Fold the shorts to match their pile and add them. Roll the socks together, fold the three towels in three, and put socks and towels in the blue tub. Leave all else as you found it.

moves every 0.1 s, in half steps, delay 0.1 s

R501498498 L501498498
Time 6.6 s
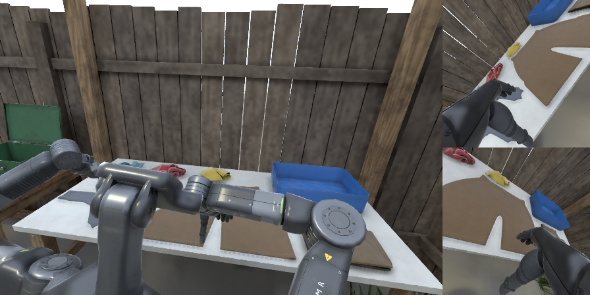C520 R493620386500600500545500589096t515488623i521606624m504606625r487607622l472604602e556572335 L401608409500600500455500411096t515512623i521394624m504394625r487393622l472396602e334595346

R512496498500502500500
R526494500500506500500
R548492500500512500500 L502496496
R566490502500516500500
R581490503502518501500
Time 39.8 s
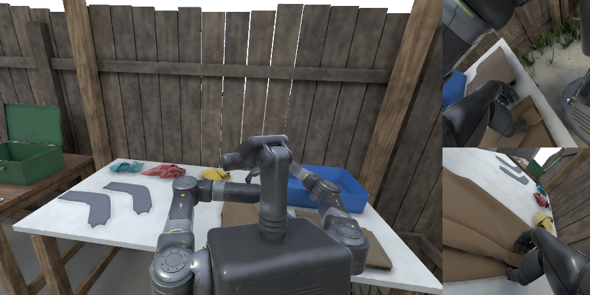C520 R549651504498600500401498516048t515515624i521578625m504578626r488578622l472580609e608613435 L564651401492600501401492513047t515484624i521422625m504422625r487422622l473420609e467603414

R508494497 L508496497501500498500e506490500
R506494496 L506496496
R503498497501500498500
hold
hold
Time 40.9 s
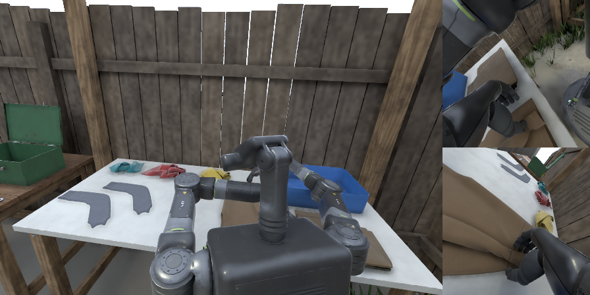C520 R551650504500600500401500517044t515517624i521576625m504576626r488577622l472579609e609613435 L566650401493600501401493513044t515483624i521424625m504424625r487423622l473421609e468601414

R486468472t500511500i500488500m500487500r500488500l500489500 L481472505t500489500i500512500m500512500r500512500l500511500e480476496
R483472467t500510500i500488500m500489500r500489500l500488500e515486495 L477476508t500490500i500512500m500512500r500512500l500511500e478476495
R481478462t500509500i500495500m500494500r500495500l500494500 L474484511t500491500i500506500m500506500r500505500l500505500e474486496
R480486459t500503500i500495500m500496500r500496500l500495500 L471492512t500497500i500505500m500505500r500504500l500505500
R479496457t500501500i500499500 L466496514t500496500r500502500l500503500
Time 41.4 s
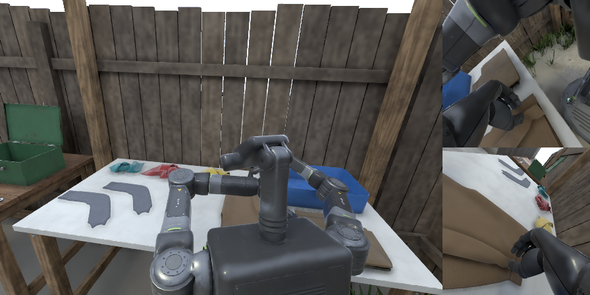C520 R546643495500600501401500517011t515534624i521561626m504560626r488561622l472562609e615610433 L560645404493600501401493513012t515467624i521440626m504440626r487439622l473436609e462597413

R476500453t500504499i500495499m500498499 L463498517t500497499i500504499m500503499
R475502451t500502500i500499500m500500499 L463500517t500499500i500501500m500500499
R473502450 L463500517t500499500
R474502452 L463500517m500499500
R476504453 L466502514i500499500
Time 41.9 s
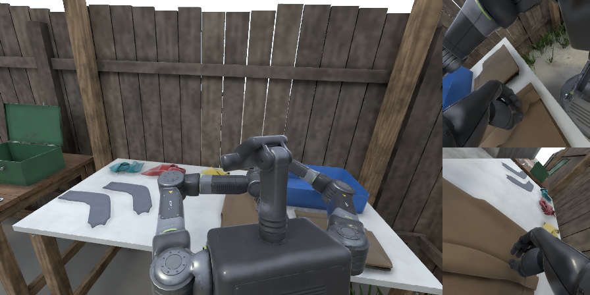C520 R540644484500600501401500517008t515535624i521558626m504559625r488559622l472561609e619612430 L551645409493600501401493513008t515465624i521442626m504442625r487441622l472439609e453599411

R479508457498500499500e511500494 L470504514500498500500
R482512460499504497500 L474510511500494496500
R484514465498508495500 L476516510499492493500
R486522470497514492500 L478524506499490493500
R488530476498516490500 L482528506500492494500
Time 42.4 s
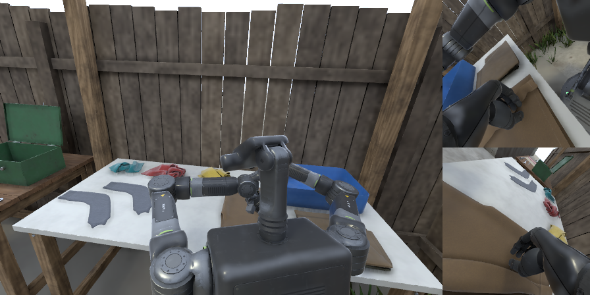C520 R536648475503600499402503522008t515535624i521558626m504559625r488559622l472561609e622612429 L545649412497600500400497508008t515464624i521441626m504441625r487441622l472439609e445604409

R492530482498514490500 L488526502500492494500
R496524488499510493500 L493520501
R503512493500506496500 L500510500
R509504493 L507504499
R518498494 L515498495
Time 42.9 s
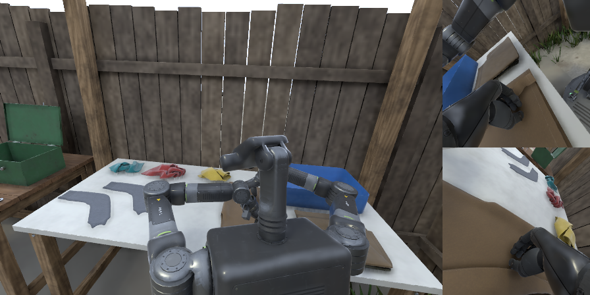C520 R537654472509600497405509529008t515535624i521558626m504559625r488559622l472561609e622613429 L544654413500600500400500505008t515464624i521441626m504441625r487441622l472439609e443607408

R522496494 L519498495e517494507
R526496496 L524498495e520492508
R528496494 L524498495
R528496494 L525498493
R528496494 L524496495501498498500
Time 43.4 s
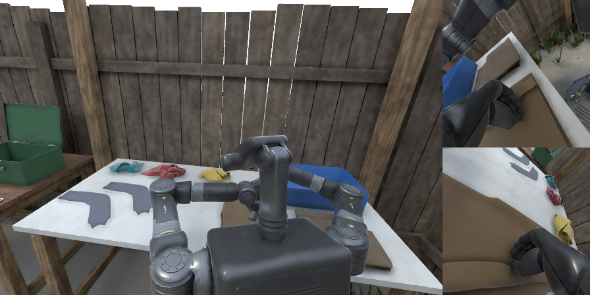C520 R543654471509600498405509529008t515535624i521558626m504559625r488559622l472561609e627613426 L550654412499600500400499505008t515464624i521441626m504441625r487441622l472439609e448606410

R528496494 L524496495
R529496493 L524496495
R529496493 L525498493
R529496493 L525498493
R528496494499500497500 L524496495
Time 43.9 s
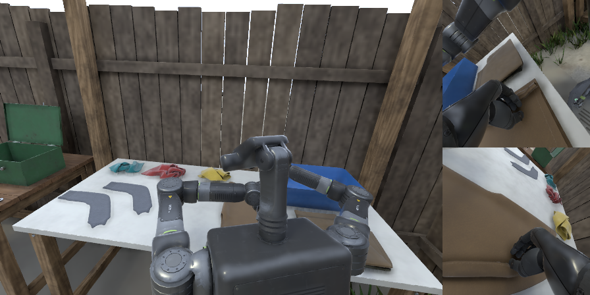C520 R550653470508600498405509529008t515535624i521558626m504559625r488559622l472561609e632613423 L556653411500600500400500504008t515464624i521441626m504442625r487441622l472439609e453606411

R528496494498500495500e513490490 L524496495
R526496494498500495500 L524496495
R528494494498500495500 L524496495
R528494494499500493500 L526496496
R528492496499500493500 L526494496m500500501
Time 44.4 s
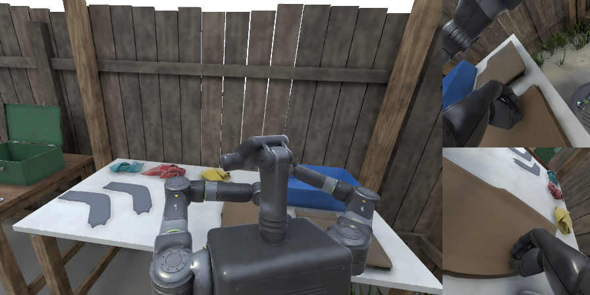C520 R558653469512599496405513529008t515535624i521558626m504559625r488559622l472561609e636611420 L562653410500600500400500504008t515464624i521442625m504442625r487441622l472439609e459605413

R526492496499500493500 L524494495e524484504
R526492494499500493500 L522492494e525478502
R525492493499500493500 L522494494e525482502
R524492495498500495500 L522492494
R519494497498500495500 L518496494
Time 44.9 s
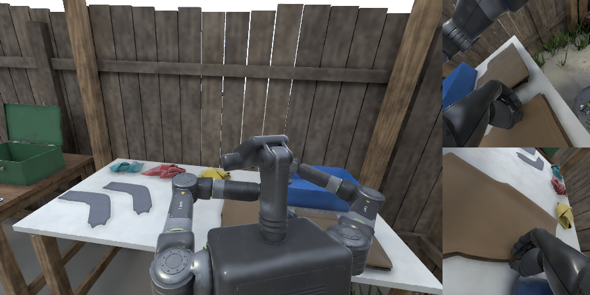C520 R566651468518598494406519529008t515535624i521558626m504559625r488559622l472561609e639610417 L569652409500600500400500504008t515464624i521442625m504442626r487441622l472439609e467601414

R514494497 L512494496
hold
hold
hold
hold
hold
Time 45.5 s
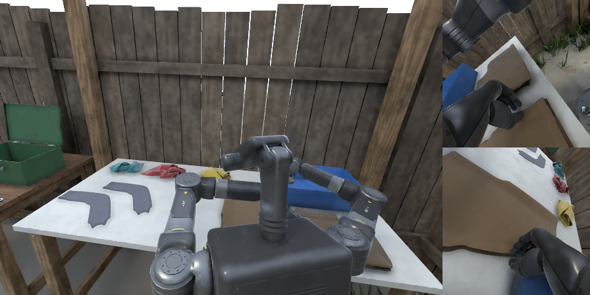C520 R568651468520598494407521529008t515535624i521558626m504559625r488559622l472561609e639610417 L571651409500600500400500504008t515464624i521442625m504442626r487441622l472439609e469601414

R500490496500504500500t500494500i500506500m500505501r500505500l500506500 L490484502t500506500i500495500m500495500r500495500l500495500
R499482491501506503500t500489500i500511500m500511501r500509500l500511500 L482466508t500511500i500489500m500489500r500491500l501492500
R499472487502510505500t500484500i500516500m500514500r500515500l499515500 L468452515t500516500i500485500m500484500r500485500l499485500
R499468482502512505500t500482500i500518500m500514500r500517500l500515500 L459450520t500518500i500483500m500483500r500483500l500484500
R500468480502514505500t500482500i500518500m500516500r500513500l500518500 L448462526500494500500t500518500i500482500m500482500r500487500l500481500
R500474478504516506500t500486500i500513500m500515500r500513500l502511500 L439480531500486500500t500514500i500486500m500487500r500487500l501486499
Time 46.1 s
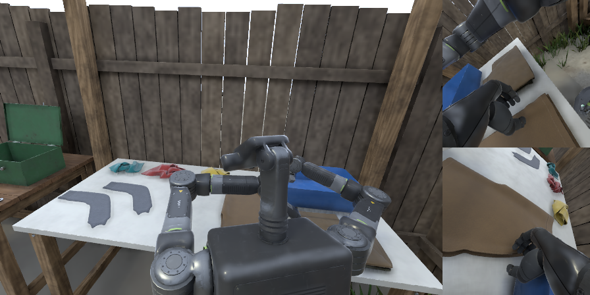C520 R568646465516598494408517536044t515517625i521578626m504575625r487577622l471579610e642608414 L564643413500600500400500503044t515483624i521423626m504423626r487424622l472421610e461598413

R501482477503516508500r500509500 L431490536500480500500r500490500e437490485
R500490474503516508500l501502499 L426494538499478502500l500498499
R500496474505516509500m500501500 L422494541499476502500
R499500471506516507500 L422494541500478500500
R500500470506514507500 L419494544500478500500
